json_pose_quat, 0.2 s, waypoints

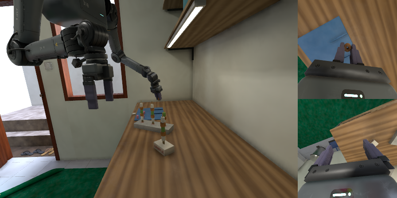R 239 -290 298, 0 0 -100, 0 100 0, 94. L 328 494 135, 18 33 -93, 89 -46 0, 21. Base. Camera 488 -696 394, -20 96 -21, 98 20 -6
{"right": {"position": [0.239, -0.290, 0.298], "rotation": [0.000, -0.001, 1.000, 0.000], "gripper": 0.094}, "left": {"position": [0.328, 0.494, 0.135], "rotation": [0.099, -0.839, -0.508, -0.166], "gripper": 0.021}, "base": [0.000, 0.000, 0.000]}

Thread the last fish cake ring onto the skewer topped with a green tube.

{"left": {"position": [0.337, 0.451, 0.167], "rotation": [0.099, -0.839, -0.509, -0.165], "gripper": 0.020}}
